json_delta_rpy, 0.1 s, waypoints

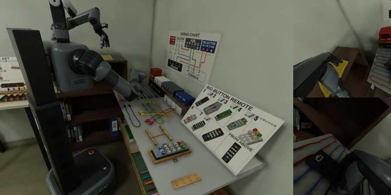R 593 22 18, 0 0 -100, 28 96 0, 57, tips 17 8 124, 27 81 125, 6 81 125, -13 40 67. L 428 216 410, 0 0 -100, -82 -57 0, 96, tips 17 13 122, 29 -106 123, 6 -107 125, -18 -107 121. Camera -232 -870 555, 67 59 -44, 68 -73 6

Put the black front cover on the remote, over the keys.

{"right": {"position": {"x": 0.0, "y": -0.4, "z": 1.1}, "grip": 0.43, "thumb": {"thumb_x": 0.0, "thumb_y": 2.0, "thumb_z": 0.0}, "index": {"index_x": -0.1, "index_y": -1.8, "index_z": 0.0}, "middle": {"middle_x": 0.0, "middle_y": -1.9, "middle_z": 0.1}, "ring": {"ring_x": 0.0, "ring_y": 0.0, "ring_z": -1.0}}, "left": {"position": {"x": -0.4, "y": -0.2, "z": 0.3}, "rotation": {"roll": 0.0, "pitch": -0.2, "yaw": -0.4}}}
